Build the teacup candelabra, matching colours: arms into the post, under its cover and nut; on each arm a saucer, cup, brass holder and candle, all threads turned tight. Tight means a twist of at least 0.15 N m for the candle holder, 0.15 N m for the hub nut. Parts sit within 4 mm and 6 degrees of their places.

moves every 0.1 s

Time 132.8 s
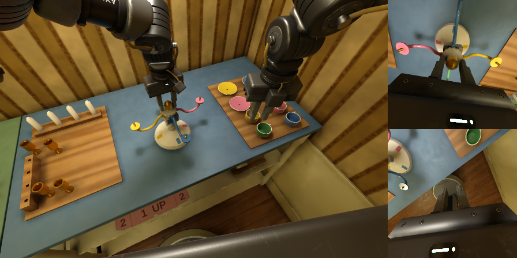C553 R543594329500600500600500501022e600501318 L477613357500600500413500451034e441512313

L500500500500446500500
L499500500500445500500
L499500499500444500500
L500500500500443500500
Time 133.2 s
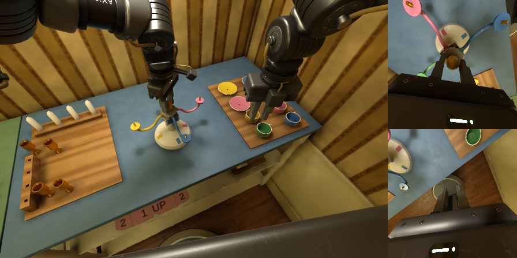C553 R543594329500600500600500501022e600501318 L477613357500600500475500403034e437517315

L500500500500444500500
L500500500500444500500
L500500500500445500500
L500500499500444500500
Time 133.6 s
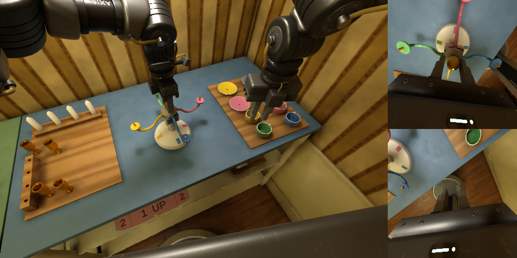C553 R543594329500600500600500501022e600501318 L477613357500600500554500416034e434523317

L500500499500444500500e497507502
L500500500500444500500
L500499500500444500500e500500500
L500500500500444500500e501499500
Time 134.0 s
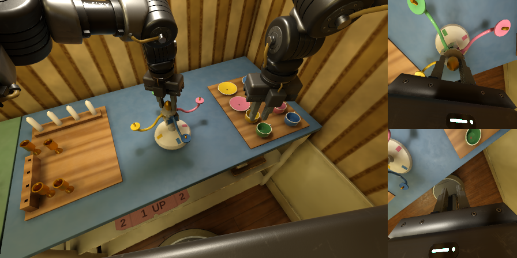C553 R543594329500600500600500501022e600501318 L477613357500600500598500482034e433525318

L500500500500444500500e502499500
L500500500500443500500e502499500
L500500500500443500500e501500500
L500500500500444500500e500501500
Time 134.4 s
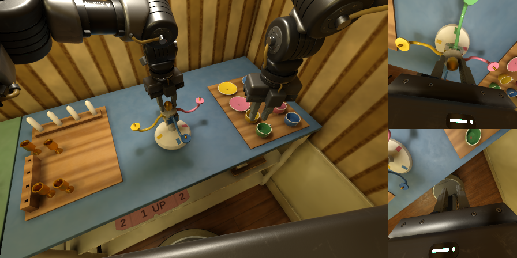C553 R543594329500600500600500501022e600501318 L477613357500600500580500560034e433525318

L500500500500444500500e501501500
L500500500500444500500e500501500
L500500499500445499500e499499500
L500500499500445499500e499496499
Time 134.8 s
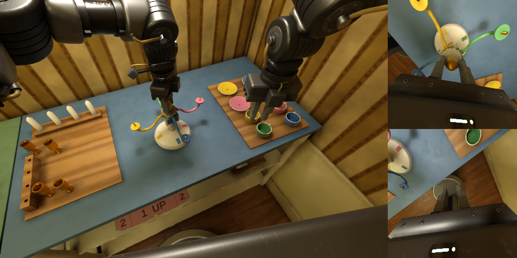C553 R543594329500600500600500501022e600501318 L477613357500600500511500599034e433525318

L500499500500444500500
L500499500500443500500e501500500
L500500500500443500500e500500500
L500500500500444500500e500498499
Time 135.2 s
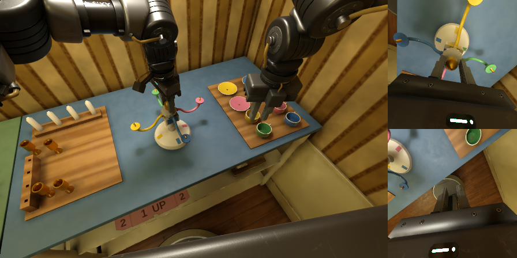C553 R543594329500600500600500501022e600501318 L477613357500600500434499575034e433525318

L500500500500444499500
L499500499500447499500e499502501
L499500499499467500500
L500500500500488500500
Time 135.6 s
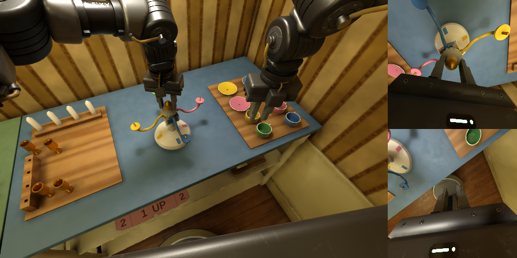C553 R543594329500600500600500501022e600501318 L477613357500600500401500516034e433526318

hold
L500500500500500500466
hold
hold
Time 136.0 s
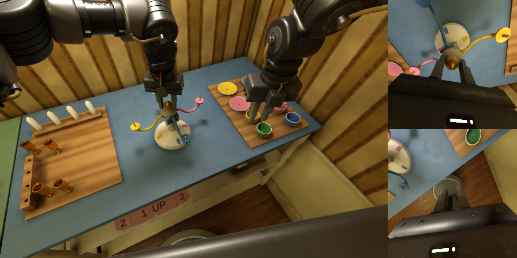C553 R543594329500600500600500501022e600501318 L477613357500600500401500514029e433526318

hold
hold
hold
L499500500500504500500
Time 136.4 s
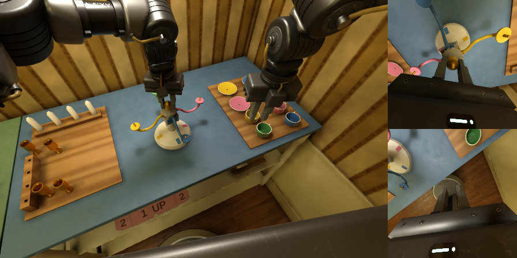C553 R543594329500600500600500501022e600501318 L477613357500600500401500515025e433526318

L499500500500523500500
L499500500500544500500e504489497
L499500500500555500500
L499500500500557500500
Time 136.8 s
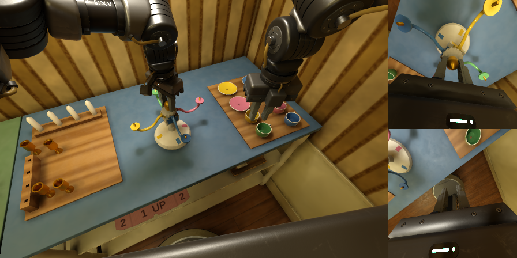C553 R543594329500600500600500501022e599501319 L478613357500600500428500570025e434522317

L498500500500557500500e506485495
L498500500500558500500
L498500500501557500500
L498500500501558501500e504492497
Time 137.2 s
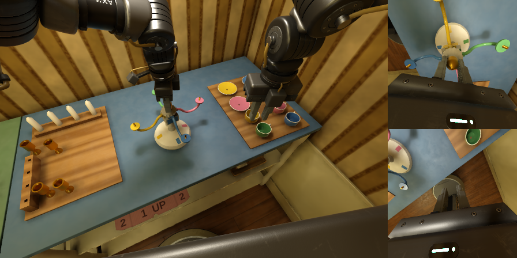C553 R543594329500600500600500501022e599501318 L478613357501600500504500600025e437517315

L498500501501557501500e502497499
L498500501501557500500
L498500501501557500500e501498499
L498500501501558500500e499500500
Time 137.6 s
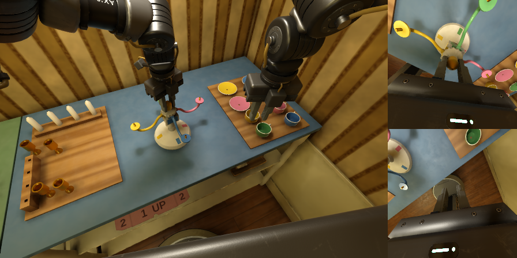C553 R543594329500600500600500501022e599501319 L477613357500600499577500564025e438515315

L498500501501557500500e498501501
L498500501501556500500e499499500
L499500501501557500500e499500500
L499500502501557500500e498501500
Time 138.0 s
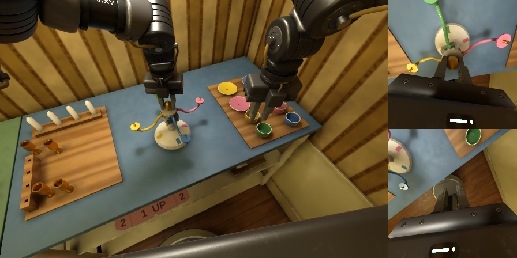C553 R543594329500600500600500501022e600501319 L477613357500600500599500486025e438516315

L499500502500556500500e498501500
L499500501500557500500e499500500
L499500501500557500500e499500500
L499500501500556500500e499500500
